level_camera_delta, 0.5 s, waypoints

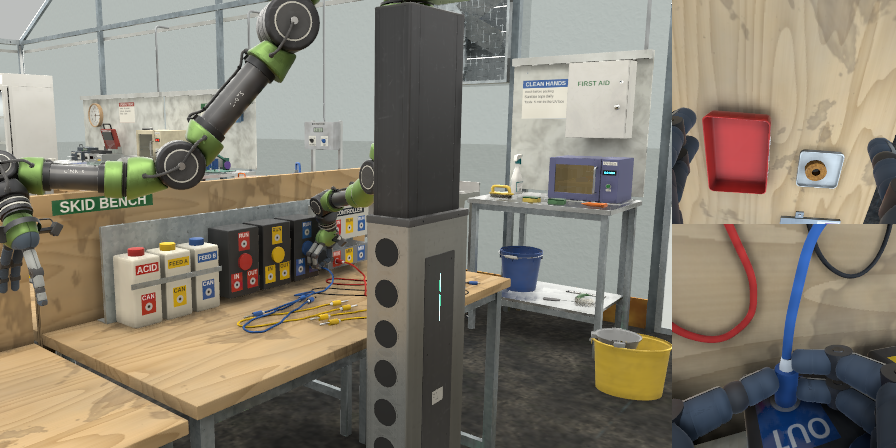R -63 500 2138, -28 95 -16, -54 -30 -78, 7, tips 0 -11 127, 12 13 130, -12 13 131. L -606 325 1203, 0 100 0, 75 0 -66, 126, tips 0 75 145, 12 -74 147, -12 -74 147. Base. Camera 546, 0 16 99, 100 0 0

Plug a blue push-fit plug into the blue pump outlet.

R510488489500499499521t500487503i500510501m500509500 L568504557495521514464t500478500i500522500m500522500 B500500500
